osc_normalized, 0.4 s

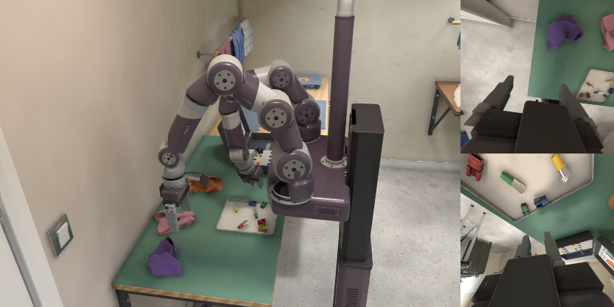R 249 -224 120, -19 -47 -86, 94 -35 -2, 30. L 391 269 291, 0 0 -100, 0 -100 0, 94. Base. Camera -45 1204 1040, 24 -85 -47, -97 -24 -6

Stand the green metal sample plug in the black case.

[-0.025, 0.190, -0.025, -0.148, 0.032, 0.423, 0.36, 0.000, 0.000, 0.000, 0.000, 0.000, 0.000, -1.00, 0.000, 0.000, 0.000]
